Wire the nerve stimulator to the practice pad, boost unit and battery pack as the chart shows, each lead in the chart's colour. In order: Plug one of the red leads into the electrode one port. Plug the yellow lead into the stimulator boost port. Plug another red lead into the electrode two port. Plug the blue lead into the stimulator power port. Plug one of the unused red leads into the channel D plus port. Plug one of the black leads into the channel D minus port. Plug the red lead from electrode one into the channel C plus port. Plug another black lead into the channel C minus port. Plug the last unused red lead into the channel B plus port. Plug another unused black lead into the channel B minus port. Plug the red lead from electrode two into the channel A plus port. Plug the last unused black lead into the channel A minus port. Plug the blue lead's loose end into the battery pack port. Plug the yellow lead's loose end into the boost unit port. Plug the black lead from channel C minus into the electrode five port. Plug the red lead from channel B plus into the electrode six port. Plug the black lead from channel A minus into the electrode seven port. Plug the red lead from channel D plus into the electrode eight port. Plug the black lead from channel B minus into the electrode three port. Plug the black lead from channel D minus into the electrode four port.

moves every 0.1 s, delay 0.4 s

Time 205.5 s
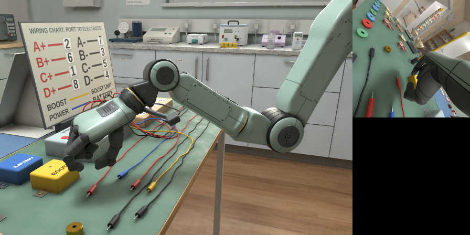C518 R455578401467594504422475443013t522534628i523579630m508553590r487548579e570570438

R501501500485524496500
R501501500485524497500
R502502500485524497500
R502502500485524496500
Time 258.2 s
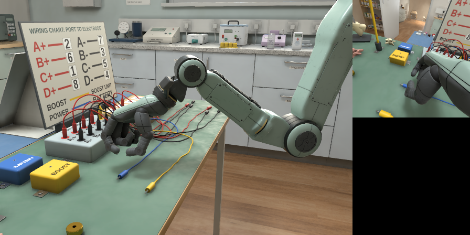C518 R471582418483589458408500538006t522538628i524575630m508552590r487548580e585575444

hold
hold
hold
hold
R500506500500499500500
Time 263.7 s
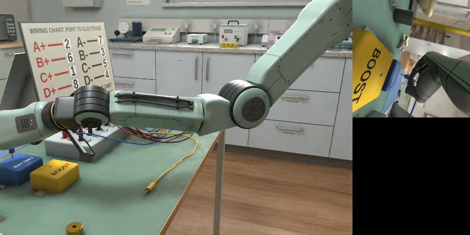C518 R404569418443543570421494439000t523544628i525569630m508554576r487552567e541548425

R500503500509500499500
R500503499510500499500
R500503499509500499500
R500502499506500500500
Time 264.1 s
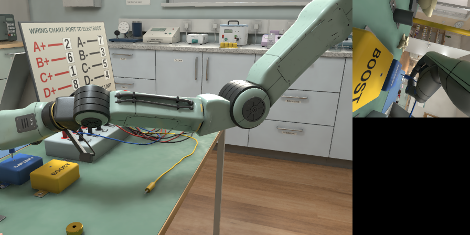C518 R404569419443540572421498439000t523544628i524569630m508554576r487552567e541548425

hold
R500501499
hold
hold
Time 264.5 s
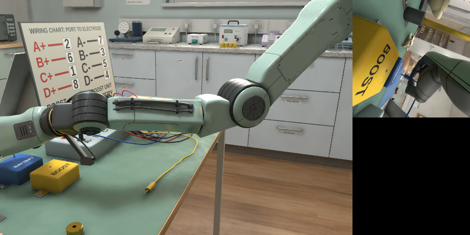C518 R404570419443533576421505439000t523544628i524569630m508554576r487552567e541547423

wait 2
R500502499
R500504499501500501500
R500505499
R500505500
R500505500
R500505500
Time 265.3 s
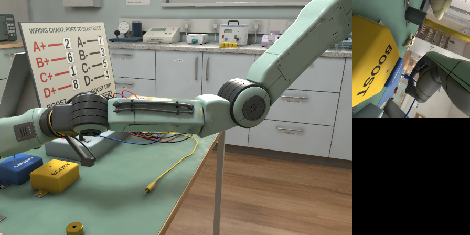C518 R404570418443532576421505439000t523544628i524569630m508554576r487552567e541547423

R499504499
hold
hold
R500502500t501505498i501495498
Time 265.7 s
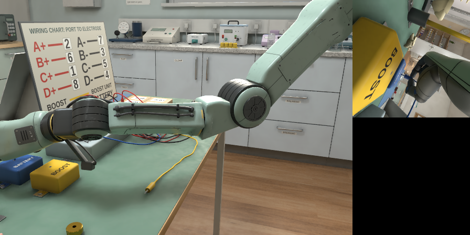C518 R405572418443531576421505439000t523544628i524569630m508554576r487552567e541547423

Rt501506497i501494497
Rt501507497i501493497
Rt501508496i501492496
Rt502509496i502491496
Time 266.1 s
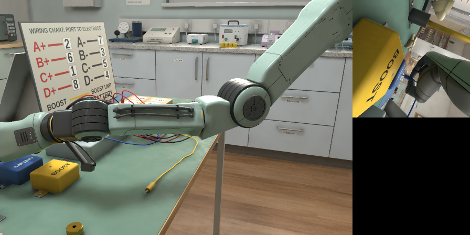C518 R404572418443531576421505439000t523544628i524569630m508554576r487552567e541547423

Rt502512494i502489494
R500504500t502516491i503485491
R500505500t502517491i503484491
R500505500t503517490i503483490
R501506500
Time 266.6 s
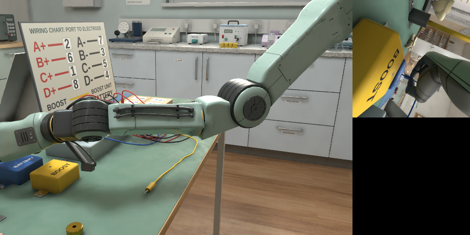C518 R404572418443531576421505439000t523544628i524569631m508554576r487552567e541547423

R501506501i501482489
hold
R500505501
R500506501
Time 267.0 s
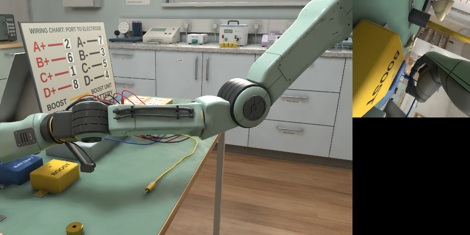C518 R404572418443531576421504439000t522545628i526569631m508554576r487552567e541547423

R500509501
R501511501
R501512501
R501514501
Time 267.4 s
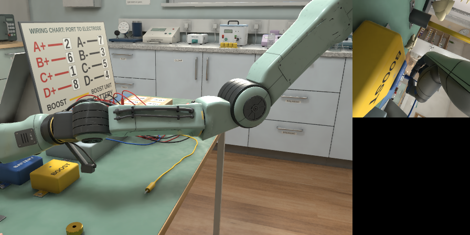C518 R404573418443531576421504439000t522545628i525569631m508554576r487552567e541547423

R501516501
R501517502
R501515502
hold
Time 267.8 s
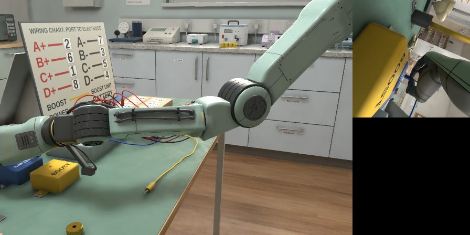C518 R405574418443531576421504439000t521545628i525569631m508554576r487552567e541547423

hold
R500505500t503509496i501491495
R500500499t499500500i500499500
R500498498t500499500i500501500
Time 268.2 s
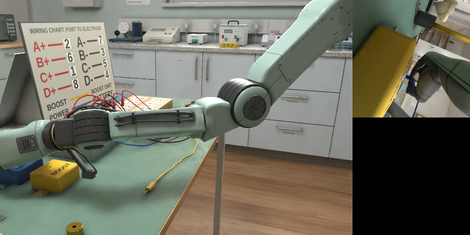C518 R405576418443531576421504439000t521545628i525569631m508554576r487552567e541547423

R501497497
R504495494t500499500i500502500
R507493491t500499500
R509487489t500495500i499505500m500499504r500499503
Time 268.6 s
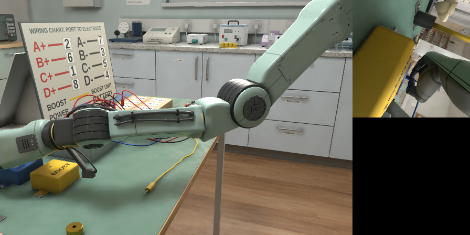C518 R405575418443532576421505439000t521544629i525570631m508554576r487552567e541547423

R513481488499501500500t501494500m500499507r500499506
R522476488493504500500t501495500i499503499m500500507r500499506
R530473490486507500500m500500507r500499507
R533476492480511499500m500500507r500499506
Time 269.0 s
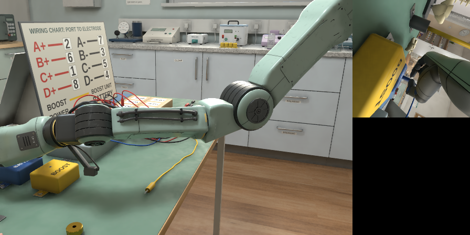C518 R408570414443532576421505439003t521541629i524574631m508553578r487551569e543549422

R534480495477513499500r500498505
R535484497475514499500
R536488497474514498500
R537491497473514498500
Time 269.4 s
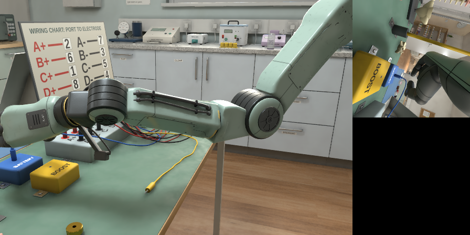C518 R420561410450546573416494446007t522538629i524575630m508553587r487550577e549554420

R536493498473515499500
R537496499474515498500
R537498499474514498500
R537500499474514498500
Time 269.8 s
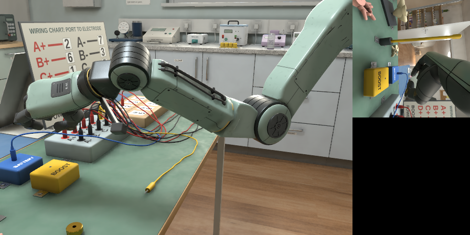C518 R438555408465577554407477472008t522537629i524575630m508553589r487548580e554557421

R536502499474514498500
R534506500474514498500
R534510501474514498500
R536517500473514498500
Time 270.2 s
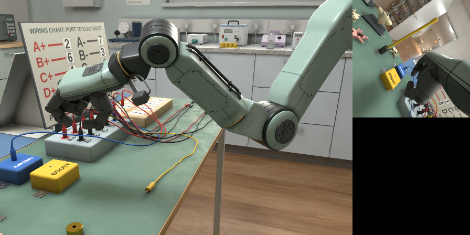C518 R453555407474592530403474498008t522537629i524575630m508553589r487548580e560562424

R539523499473514498500
R539531500474514498500
R537537500475513498500
R532541499480510498500
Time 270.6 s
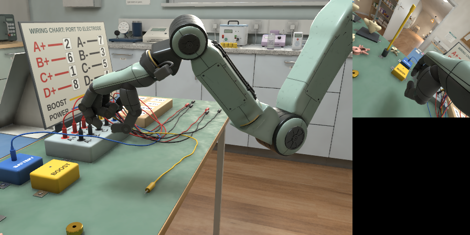C518 R469559405479598496405481526008t522537629i524575630m508553589r487548580e569568430

R526542498486507499500
R516537498493504499500
R507529499
R501517500
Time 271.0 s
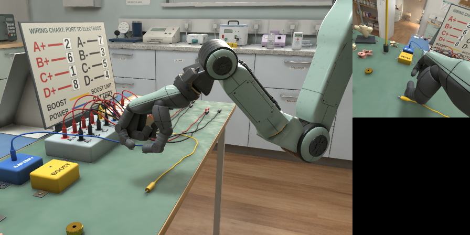C518 R485573404478591466412496547008t522537629i524575630m508553589r487548580e590576439

R500507500
hold
hold
hold
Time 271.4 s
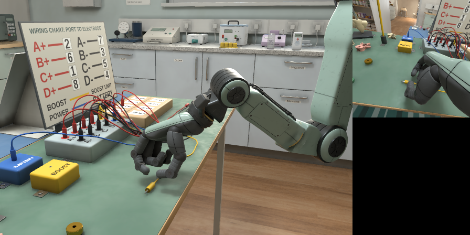C518 R489585403477589461414500550008t522537629i524575630m508553589r487548580e601578443

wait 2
R500508500500499500500
R500514501
R500515501
R500513500
R500510499
